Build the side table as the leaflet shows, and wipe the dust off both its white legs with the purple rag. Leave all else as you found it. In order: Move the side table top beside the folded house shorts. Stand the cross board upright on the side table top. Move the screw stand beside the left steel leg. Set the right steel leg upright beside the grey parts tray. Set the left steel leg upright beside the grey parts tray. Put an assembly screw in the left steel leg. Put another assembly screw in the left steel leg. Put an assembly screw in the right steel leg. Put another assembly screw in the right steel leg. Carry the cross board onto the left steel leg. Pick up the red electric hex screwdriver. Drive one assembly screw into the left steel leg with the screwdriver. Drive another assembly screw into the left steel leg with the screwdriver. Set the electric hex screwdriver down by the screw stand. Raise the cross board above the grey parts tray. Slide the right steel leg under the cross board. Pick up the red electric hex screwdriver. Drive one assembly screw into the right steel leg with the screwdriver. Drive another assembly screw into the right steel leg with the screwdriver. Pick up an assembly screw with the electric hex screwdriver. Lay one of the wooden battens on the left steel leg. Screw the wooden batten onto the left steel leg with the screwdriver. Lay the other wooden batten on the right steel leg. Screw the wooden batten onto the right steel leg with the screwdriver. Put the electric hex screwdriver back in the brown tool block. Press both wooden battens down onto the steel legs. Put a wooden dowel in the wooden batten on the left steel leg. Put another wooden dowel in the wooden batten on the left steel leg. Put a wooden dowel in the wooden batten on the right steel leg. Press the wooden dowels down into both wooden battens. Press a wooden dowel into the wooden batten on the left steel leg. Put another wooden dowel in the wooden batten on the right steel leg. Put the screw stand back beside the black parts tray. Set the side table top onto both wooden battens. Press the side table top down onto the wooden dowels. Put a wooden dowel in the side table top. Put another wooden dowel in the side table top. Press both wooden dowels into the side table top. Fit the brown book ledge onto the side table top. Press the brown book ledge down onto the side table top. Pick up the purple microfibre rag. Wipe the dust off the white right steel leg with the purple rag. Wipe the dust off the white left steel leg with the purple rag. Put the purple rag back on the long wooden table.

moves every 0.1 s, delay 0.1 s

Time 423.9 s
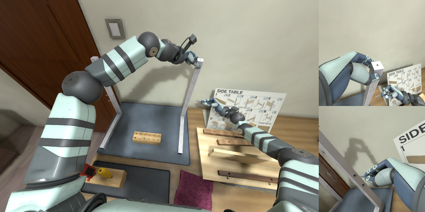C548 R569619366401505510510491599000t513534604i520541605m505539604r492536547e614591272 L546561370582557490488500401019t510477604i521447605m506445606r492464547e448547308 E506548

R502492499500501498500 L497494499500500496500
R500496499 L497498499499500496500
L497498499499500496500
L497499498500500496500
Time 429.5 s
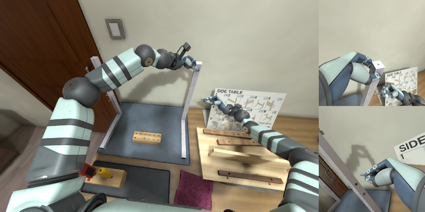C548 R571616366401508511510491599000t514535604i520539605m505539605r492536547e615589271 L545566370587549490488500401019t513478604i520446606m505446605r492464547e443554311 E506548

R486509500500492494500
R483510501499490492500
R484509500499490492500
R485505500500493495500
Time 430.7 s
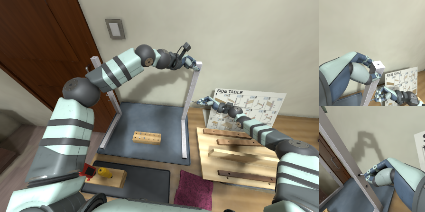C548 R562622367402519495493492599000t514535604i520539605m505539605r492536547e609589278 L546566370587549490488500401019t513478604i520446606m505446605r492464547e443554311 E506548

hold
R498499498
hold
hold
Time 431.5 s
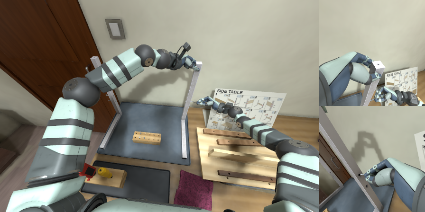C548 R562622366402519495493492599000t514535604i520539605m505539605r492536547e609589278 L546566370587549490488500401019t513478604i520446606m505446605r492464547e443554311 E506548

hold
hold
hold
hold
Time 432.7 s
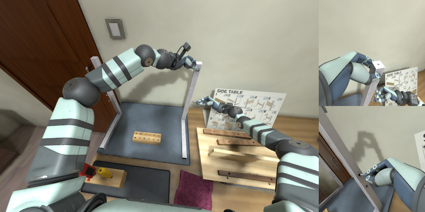C548 R562622366402519495493492599000t514535604i520539605m505539605r492536547e609589278 L546566370587549490488500401019t513478604i520446606m505446605r492464547e443554311 E506548

hold
hold
hold
hold
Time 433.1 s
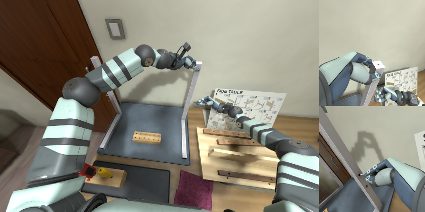C548 R562622366402519495493492599000t514535604i520539605m505539605r492536547e609589278 L546566370587549490488500401019t513478604i520446606m505446605r492464547e443554311 E506548

hold
hold
hold
hold
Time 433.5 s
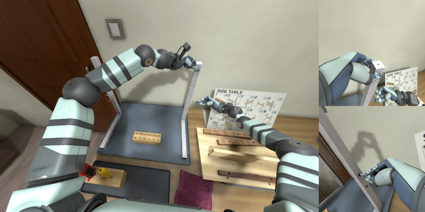C548 R562622366402519495493492599000t514535604i520539605m505539605r492536547e609589278 L546566370587549490488500401019t513478604i520446606m505446605r492464547e443554311 E506548

Li496528485m498525484
hold
Lt509453469
hold
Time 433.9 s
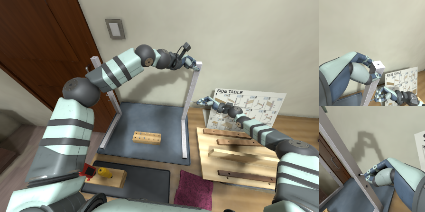C548 R562622366402519495493492599000t514535604i520539605m505539605r492536547e609589278 L546566370587549490488500401019t514478604i520446605m506446605r492464547e443554311 E506548

hold
hold
hold
hold
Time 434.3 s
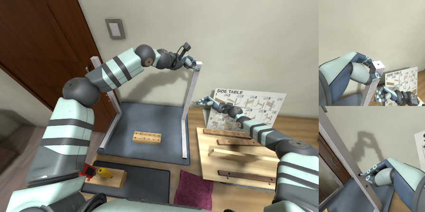C548 R562622366402519495493492599000t514535604i520539605m505539605r492536547e609589278 L546566370587549490488500401019t514478604i520446605m506447605r492464547e443554311 E506548

hold
hold
hold
hold
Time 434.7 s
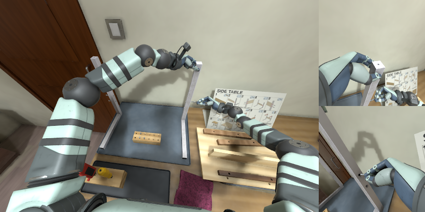C548 R562622366402519495493492599000t514535604i520539605m505539605r492536547e609589278 L546566370587549490488500401019t514478604i520446605m506447605r492464547e443554311 E506548

hold
hold
hold
hold
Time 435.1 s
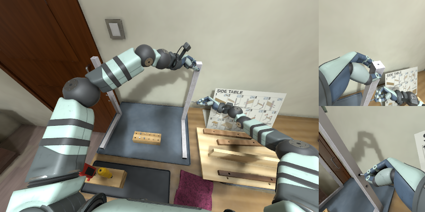C548 R562622366402519495493492599000t514535604i520539605m505539605r492536547e609589278 L546566370587549490488500401019t514478604i520446605m506447605r492464547e443554311 E506548

hold
hold
hold
hold
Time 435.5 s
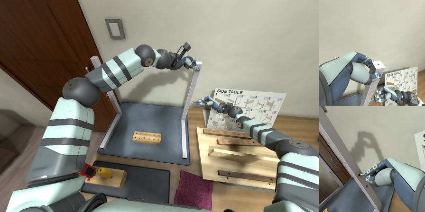C548 R562622366402519495493492599000t514535604i520539605m505539605r492536547e609589278 L546566370587549490488500401019t514478604i520446605m506447605r492464547e443554311 E506548

hold
hold
hold
hold
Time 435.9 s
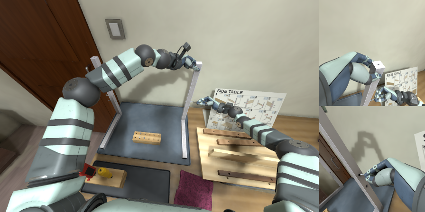C548 R562622366402519495493492599000t514535604i520539605m505539605r492536547e609589278 L546566370587549490488500401019t514478604i520446605m506447605r492464547e443554311 E506548

hold
hold
hold
hold
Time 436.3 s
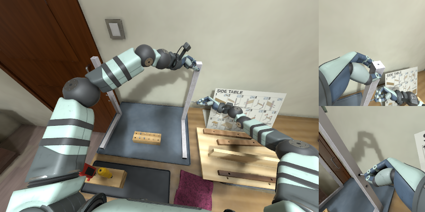C548 R562622366402519495493492599000t514535604i520539605m505539605r492536547e609589278 L546566370587549490488500401019t514478604i520446605m506447605r492464547e443554311 E506548

hold
hold
hold
hold
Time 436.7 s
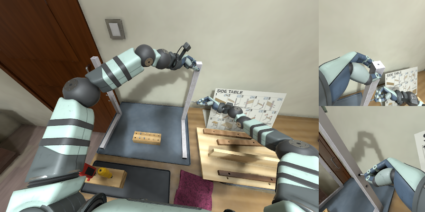C548 R562622366402519495493492599000t514535604i520539605m505539605r492536547e609589278 L546566370587549490488500401019t514478604i520446605m506447605r492464547e443554311 E506548

hold
R497498499500499499500
R495498499
R494498500500499500500
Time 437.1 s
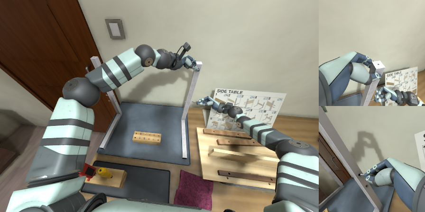C548 R561622367402520494493492599000t514535604i520539605m505539605r492536547e609589278 L546566370587549490488500401019t514478604i520446605m506447605r492464547e443554311 E506548

R495499500
R496499500
hold
R497498498
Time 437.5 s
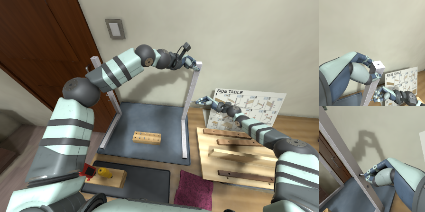C548 R560622367402520494492492599000t514535604i520539605m505539605r492536547e608589279 L546566370587549490488500401019t514478604i520446605m506447605r492464547e443554311 E506548

R497498498
R497498498
R497499498
R497500498
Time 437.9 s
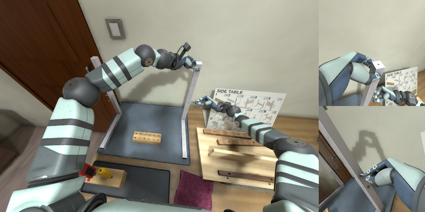C548 R559622367402520494492492599000t514535604i520539605m505539605r492536547e608589279 L546566370587549490488500401019t514478604i520446605m506447605r492464547e443554311 E506548

R497500499
R497498499
R497497499
hold
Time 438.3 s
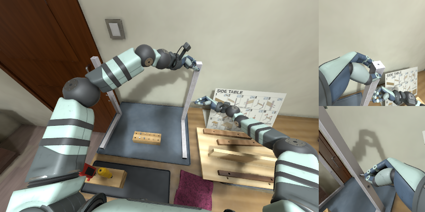C548 R558622367402520494492492599000t514535604i520539604m505539605r492536547e608589279 L546566370587549490488500401019t514478604i520446605m506447605r492464547e443554311 E506548

R497499498
hold
hold
Lt508452469i496527487m498524486
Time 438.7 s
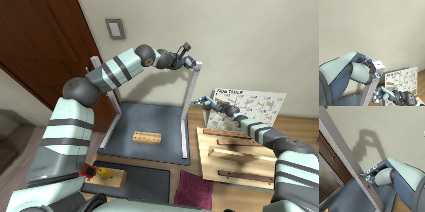C548 R558622367402520494492492599000t514535604i520539604m505539605r492536547e608589280 L546566370587549490488500401019t514478604i520447605m506447605r492464547e443554311 E506548

hold
hold
hold
hold
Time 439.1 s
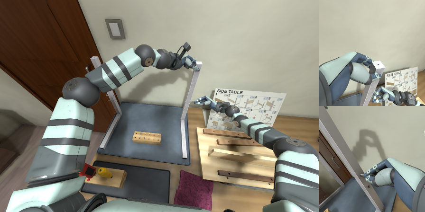C548 R558622367402520494492492599000t514535604i520539604m505539605r492536547e608589280 L546566370587549490488500401019t513478604i520446606m505447605r492464547e443554311 E506548

hold
hold
hold
hold
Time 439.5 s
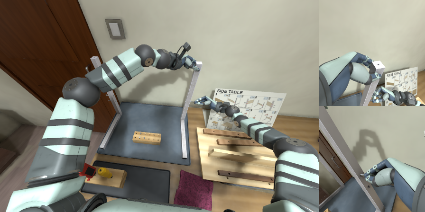C548 R558622367402520494492492599000t514535604i520539604m505539605r492536547e608589280 L546566370587549490488500401019t513478604i520446606m505447605r492464547e443554311 E506548

hold
hold
hold
hold
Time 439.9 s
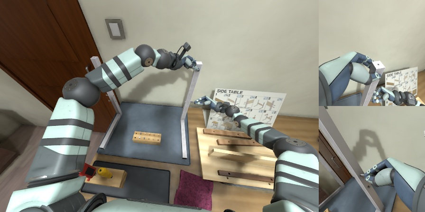C548 R558622367402520494492492599000t514535604i520539604m505539605r492536547e608589280 L546566370587549490488500401019t513478604i520446606m505447605r492464547e443554311 E506548

hold
hold
R498498499
R498498500
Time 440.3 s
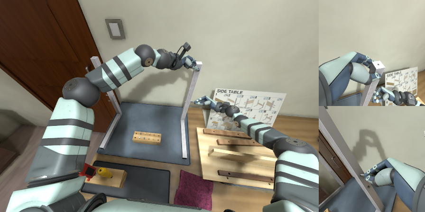C548 R558622367402520494492492599000t514535604i520539604m505539605r492536547e608589280 L546566370587549490488500401019t513478604i520446606m505447605r492464547e443554311 E506548

R498498499
R498498498
R498497497
R497498497
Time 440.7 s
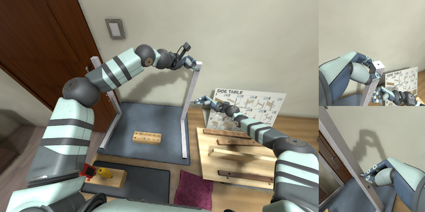C548 R558622367402520494492492599000t514535604i520539604m505539605r492536547e608589280 L545566370587549490488500401019t513478604i520446606m505447605r492464547e443554311 E506548

R497499497
hold
R498500499
hold
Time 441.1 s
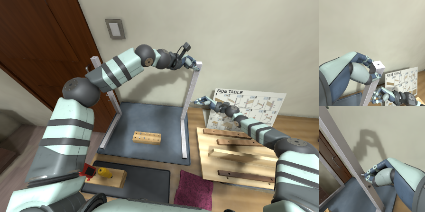C548 R557622367402520494492492599000t514535604i520539604m505539605r492536547e608589279 L545566370587549490488500401019t513478604i520446606m505447605r492464547e443554311 E506548

R498500500
R498499500
R498498500
hold
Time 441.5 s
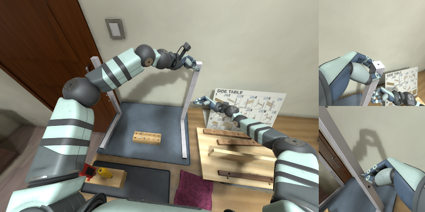C548 R557622367402520494492492599000t514535604i520539604m505539605r492536547e608589280 L546566370587549490488500401019t513478604i520446606m505447605r492464547e443554311 E506548

R498498498
R498498497
hold
hold
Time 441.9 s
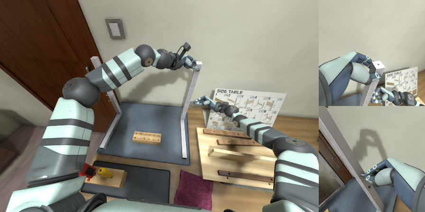C548 R557622367402520494492492599000t514535604i520539604m505539605r492536547e608589280 L546566370587549490488500401019t513478604i520446606m505447605r492464547e443554311 E506548

hold
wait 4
R497499499
R495499499
R495499498
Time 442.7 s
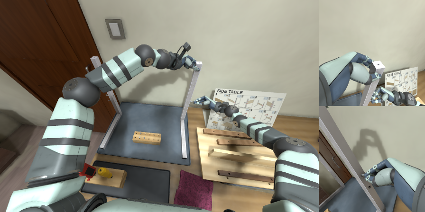C548 R557622367402520494492492599000t514535604i520539604m505539605r492536547e608589280 L546566370587549490488500401019t513478604i520446606m505447605r492464547e443554311 E506548

R495498498
R495499498
R494499498 Li496528486
R495499499
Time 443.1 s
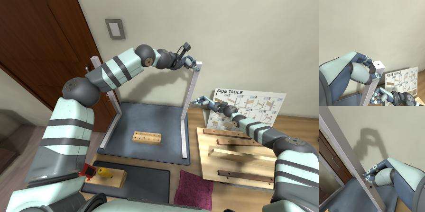C548 R555622367402520494492492599000t514535604i520539604m505539605r492536547e608588280 L546566370587549490488500401019t513478604i520446606m505447605r492464547e443554311 E506548

R495498500
R495498499
R495498498
hold
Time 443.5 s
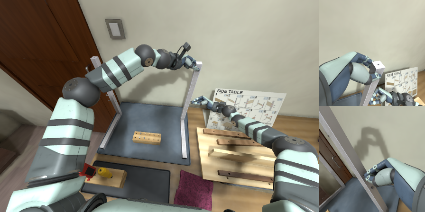C548 R553622367402520494492492599000t514535604i520539604m505539605r492536547e607588280 L546566370587549490488500401019t513478604i519446606m505447605r492464547e443554311 E506548

hold
hold
hold
hold
hold
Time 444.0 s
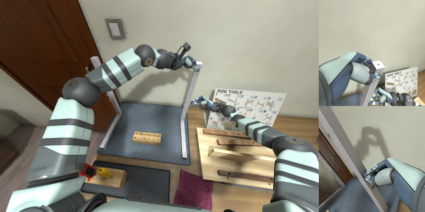C548 R553622367402520494492492599000t514535604i520539604m505539605r492536547e607588280 L546566370587549490488500401019t513478604i519446606m505447605r492464547e443554311 E506548

hold
hold
Rt499504498i499500499m500500499
Rt499496500i501507501m500509501r500499503
Rt499486501i502517502m500518501r500500506
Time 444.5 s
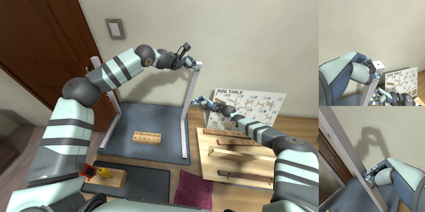C548 R553622367402520494492492599000t514535603i520540604m505540604r492536547e607588280 L546566370587549490488500401019t513478604i519446606m505447605r492464547e443554311 E506548

Rt499483501i501519501m500519501r500500506
Ri500519500m500517500r500499505
Ri498511499m500509500
Ri499503500m500502500r500499502
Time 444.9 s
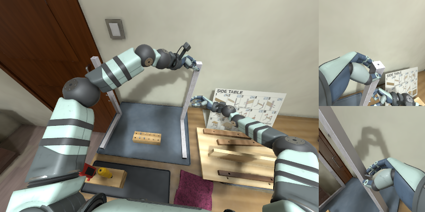C548 R553622367402520494492492599025t513520604i521558605m505559605r492535553e607588280 L546566370587549490488500401019t513478604i519446606m505447605r492464547e443554311 E506548

hold
hold
Ri500499500
hold
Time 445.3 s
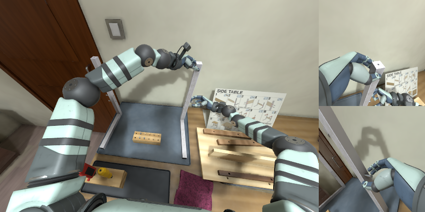C548 R553622367402520494492492599031t513518604i520561605m505561605r492534555e607588280 L546566370587549490488500401019t513478604i519446606m505447605r492464547e443554311 E506548

hold
Lt508452469m499523487
hold
hold
hold
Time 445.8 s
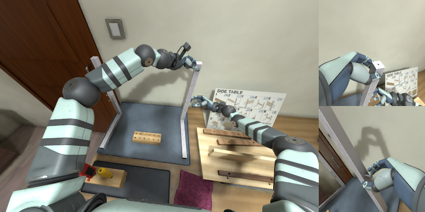C548 R553622367402520494492492599031t513518604i520561605m505561605r492534555e607588280 L546566370587549490488500401019t513478604i519446606m505447605r492464547e443554311 E506548

R505499498
R515499497
R522500497
R525499496
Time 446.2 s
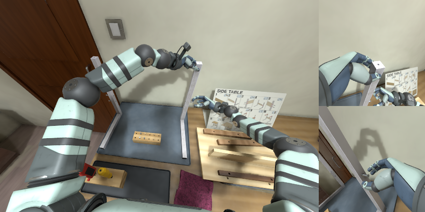C548 R558622367402520494492492599031t513518604i520561605m505561605r492534555e608589280 L546566370587549490488500401019t513478604i519446606m505447605r492464547e443554311 E506548

R519499496
hold
hold
R498499499
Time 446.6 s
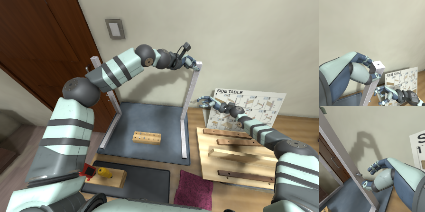C548 R564622366402520494492492599031t513518604i520561605m505561605r492534555e609590278 L545566370587549490488500401019t513478604i519446606m505447605r492464547e443554311 E506548

hold
hold
hold
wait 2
R499500494501499498500t500503500i500497500m500497500
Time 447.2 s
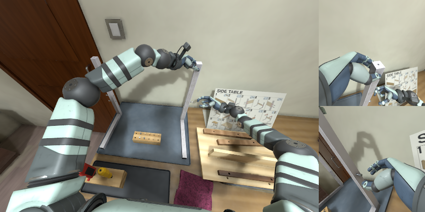C548 R564622367402520494492492599031t513518604i520561605m505561605r492534555e608590279 L546566370587549490488500401019t513478604i519446606m505447605r492464547e443554311 E506548

R501503486502499496500t500504500i500495500m500495500
R505508472503498493500t500504500m500495500 L497499498
R507514459503496489500t500504500i500496500m500496500e521483476 L496499499
R505516453504495486500t500504499m500498499 L496499499500500499500
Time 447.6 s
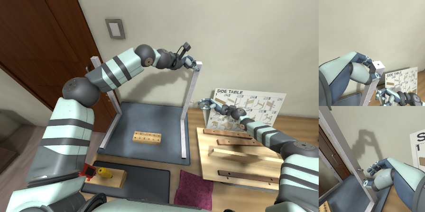C548 R566626358404528492489490599022t513522604i520556605m505556605r492534555e615585271 L545566370587549490488500401019t513478604i519446606m505446605r492464547e443554311 E506548

R497516453505494484500t501517495i499491498m500492497r500500498 L496500499
R478513464506493483500t500501500i500499500m500500501r500499500 L496500499
R459508476506492482500t500505499i500496499m500497499r500500499 L496500499
R446506485506492481500t499492503i501504501m500504502r500500501 L496500499499500499500
